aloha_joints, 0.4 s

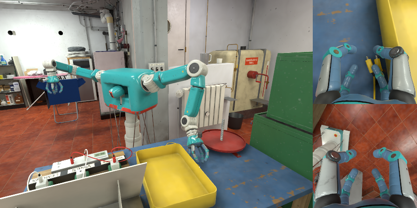R joints 56 93 -33 111 105 -104 158, 377 -435 287, 0 0 -100, -54 -84 0, 48, tips 0 -31 123, 31 0 123, 0 30 123, -30 0 123. L joints 55 118 -128 120 -21 -42 -69, 185 695 37, 44 55 -71, 86 -5 51, 48, tips 0 31 123, 30 0 123, 0 -31 123, -30 0 123. Torso joints 422. Base. Camera 877 995 569, -74 -61 -30, -63 78 -3
[0.954, 2.056, -2.233, 2.099, -0.367, -0.727, -1.210, 0.38, 0.000, 0.031, 0.123, 0.030, 0.000, 0.123, 0.000, -0.031, 0.123, -0.030, 0.000, 0.123, 0.984, 1.629, -0.584, 1.931, 1.832, -1.810, 2.764, 0.38, 0.000, -0.031, 0.123, 0.031, 0.000, 0.123, 0.000, 0.030, 0.123, -0.030, 0.000, 0.123, 0.422, 0.000, 0.000, 0.000]

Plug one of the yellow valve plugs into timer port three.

[0.929, 2.048, -2.277, 2.071, -0.465, -0.731, -1.110, 0.38, 0.000, 0.030, 0.123, 0.030, 0.000, 0.123, 0.000, -0.030, 0.123, -0.031, 0.000, 0.124, 0.986, 1.628, -0.583, 1.932, 1.832, -1.812, 2.766, 0.38, 0.000, -0.030, 0.123, 0.030, 0.000, 0.123, 0.000, 0.031, 0.123, -0.030, 0.000, 0.124, 0.422, 0.000, 0.000, 0.000]
